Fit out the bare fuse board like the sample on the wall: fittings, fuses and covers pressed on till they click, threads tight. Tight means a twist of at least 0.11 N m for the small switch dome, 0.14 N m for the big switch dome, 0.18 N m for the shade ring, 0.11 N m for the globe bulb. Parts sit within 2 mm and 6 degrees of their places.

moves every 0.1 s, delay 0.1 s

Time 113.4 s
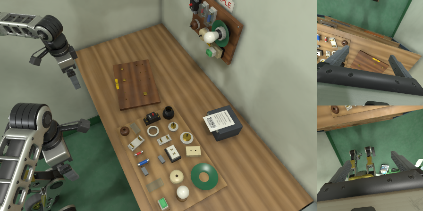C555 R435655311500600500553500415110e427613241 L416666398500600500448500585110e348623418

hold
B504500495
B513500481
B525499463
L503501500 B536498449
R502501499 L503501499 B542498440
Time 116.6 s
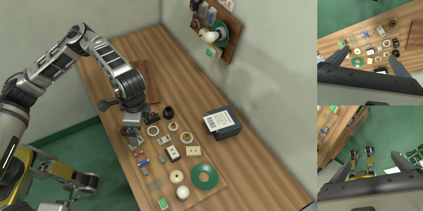C555 R445655262500600500492500400110e396613211 L481666343500600500509500600110e438624399

hold
L500501500500499500500
L500502501500497500500
L501504501500494500500
L502506501500490500500e503506502
L502509502500486501500e504510503
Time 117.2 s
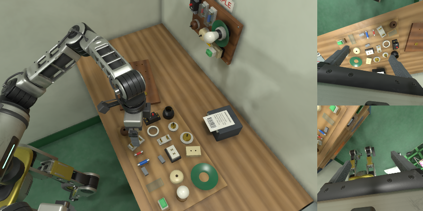C555 R445655262500600500492500400110e396613211 L482668343500600500499500600110e439625400

L501511503500483501500e504511504
L502513503500480500500e504511504
L502514503500476500500e504512504
L502516503500474501500e505515505
L502517504500472501500e505516505
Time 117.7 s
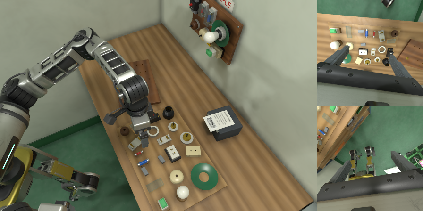C555 R445655262500600500492500400110e396613211 L483675345499600500459499591110e441632402

L503519505501469500500e504517506
L502519505501468500500e504518506
L502519505500467500500e503517506
L502519506500467500500e502518507
L501519506500467500500e502517506
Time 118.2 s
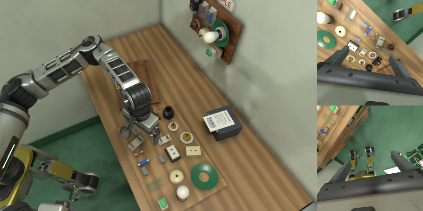C555 R445655262500600500492500400110e396613211 L484686348498600500414499551110e443641406

L501519505500467500500e501517506
L501518506501467499500e501516505
L501516506501469499500e500516506
L500515506500471500500e500515505
L500514505500474500500e499514505
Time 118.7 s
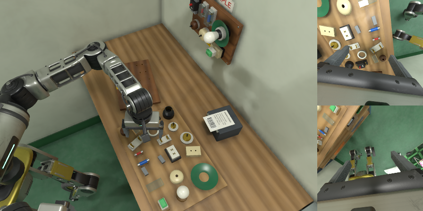C555 R445655262500600500492500400110e396613211 L484695351499600500400499493110e443650409

L500512504500477499500e499511504
L500510504500480499500e498510505
L500509504500483500500e499508503
L500507504500487500500e499508503
L500504502500491500500
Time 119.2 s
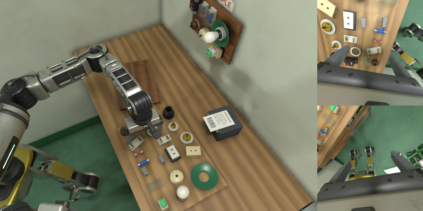C555 R445655262500600500492500400110e396613211 L485701353500600500409500458110e443656411

L500503501500495500500
hold
hold
hold
L507504499500500500460
L516509497500500500460
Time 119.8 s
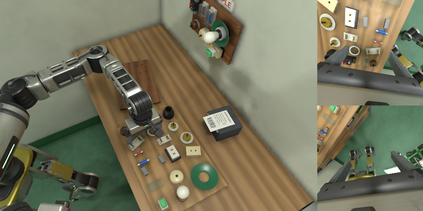C555 R445655262500600500492500400110e396613211 L485702353500600500411500454110e443656411

L524515495500500500460
L530518495500500500476
L537522494
L541525493
L537524493501501499500
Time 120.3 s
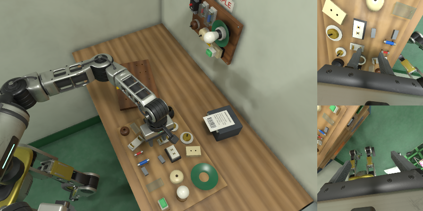C555 R445655262500600500492500400110e396612211 L501712350499600500411499454046e449661397

L529521495
L519518497
L510515498
L504509499
L501503500
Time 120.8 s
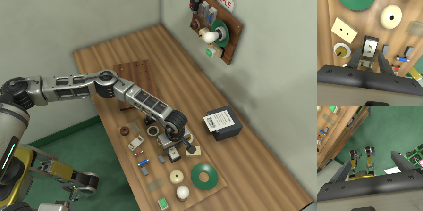C555 R445655262500600500492500400110e396612211 L512722348499600501411500454046e452664387

hold
hold
L500504500
L500509500
L500513501
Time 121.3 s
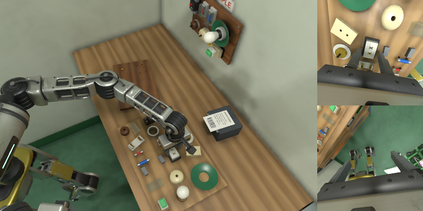C555 R445655262500600500492500400110e396613211 L512723348500600501411500454046e452665387

L500515500
L500513500
L500510500
L500506500
L500504500
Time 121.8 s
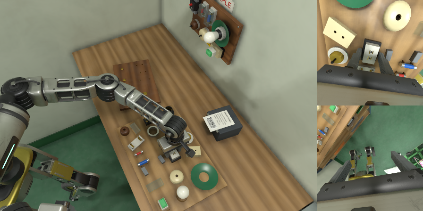C555 R445655262500600500492500400110e396613211 L512730348500600501411500454046e452668386

hold
hold
L500499500499500500460
L500500500499500500460
L500500500500500500467
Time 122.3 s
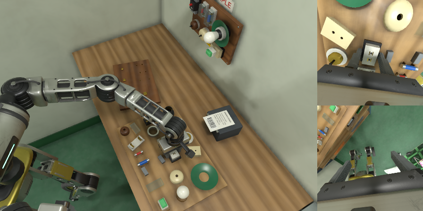C555 R445655262500600500492500400110e396613211 L512730348500600500411500454033e452669387

hold
L500500500
hold
hold
L499491501
L498482502
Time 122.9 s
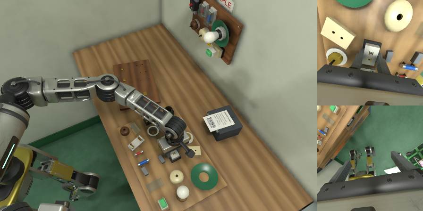C555 R445655262500600500492500400110e396613211 L512729349500600500411500454034e452668387

L495474507
L490471514500501500500
L481473526500503500500
L473479535500504500500
L469488541500504501500
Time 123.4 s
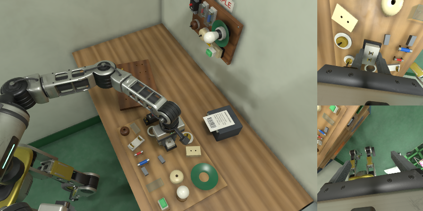C555 R445655262500600500492500400110e396613210 L504715359501600500409501458034e447662404

L468496543500504501500
L467500544500504501500
L467501544500504501500
L467501543500504501500
L468501543500504501500
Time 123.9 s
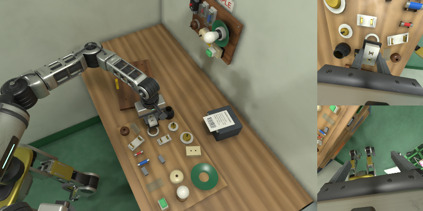C555 R445655262500600500492500400110e396613210 L486714383501600500406501465034e429662428

L468501544500504501500
L467502544500504501500
L467502543500504500500
L468501543500504500500
L469501543500504501500
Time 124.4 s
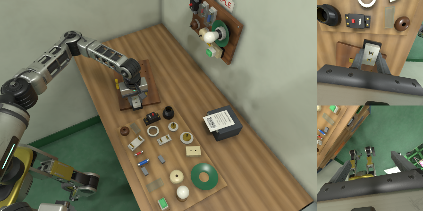C555 R445655262500600500492500400110e396613210 L469715408501600500404501472034e405661443

L470502541500504501500
L475508533500503500500
L481514525501502500500
L490517514
L496516505
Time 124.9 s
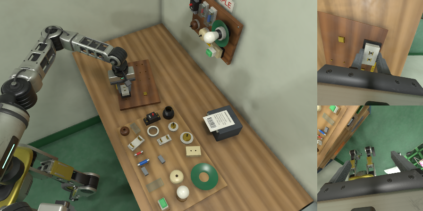C555 R445655262500600500492500400110e396613211 L457721424500600500403500477034e389660447

L499509502
hold
hold
hold
L500503499
L501506498
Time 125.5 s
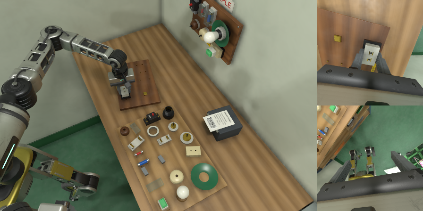C555 R445655262500600500492500400110e396613211 L456724424500600500403500477034e389660447

L501506498
L500505500
L499504500
L500504500
L500505500
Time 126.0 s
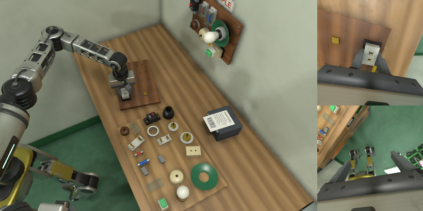C555 R445655262500600500492500400110e396612211 L457726424500600500403500477034e389660447

L500506500
L500509500
L501507500
L501510500
L501512500
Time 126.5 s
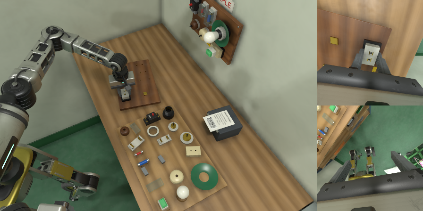C555 R445655262500600500492500400110e396612210 L456727424500600501403500477034e390660447

L501513500
hold
hold
L501507500
L500503500
L500500499
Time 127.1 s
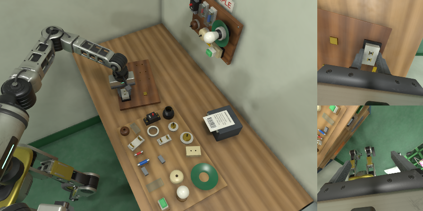C555 R445655262500600500491500400110e396613210 L456728424500600500403500477034e389660447

L500498499
hold
hold
L500498499500500500510
L500498499500500500507
hold
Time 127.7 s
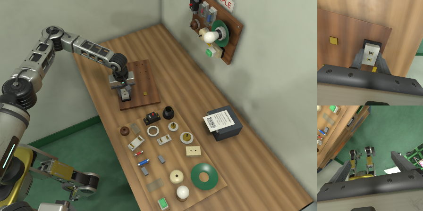C555 R445655262500600500492500400110e396613211 L456728424500600500403500477038e389660447

hold
L500499501
L500492500
L501485499500498500500
L503484491500491500500
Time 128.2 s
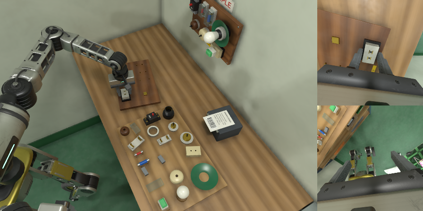C555 R445655262500600500492500400110e396612211 L457724423500600500403500476041e389660447

L504487483500483500500
L507493474500475500500
L509498468499469500500
L509501466500467500500
L509500466500466500505e525502494
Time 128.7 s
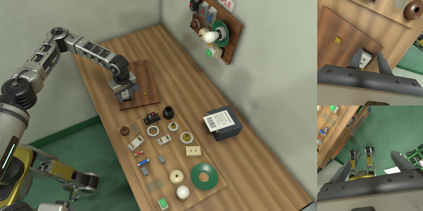C555 R445655262500600500492500400110e396612211 L460720409500600500425500433041e398661445

L509500466500466500500e526500493
L509500466499466500500
L509501465499466500500
L509501465500466500500
L509500466500466500500
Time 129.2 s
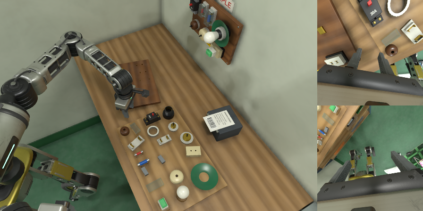C555 R445655262500600500492500400110e396613211 L465720390500600500481500402046e413662439

L509500466500466500500
L509500466500467500500
L509500466499467500500e525500483
L509500467499466500500
L509500468500467500500
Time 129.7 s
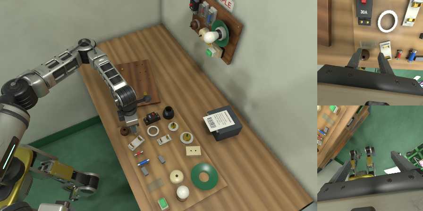C555 R445655262500600500492500400110e396613211 L470720371500600500544500410046e427664429

L508501472500472500500
L506503478500478500500
L503507486500486500500
L501511494500494500500
L500508498
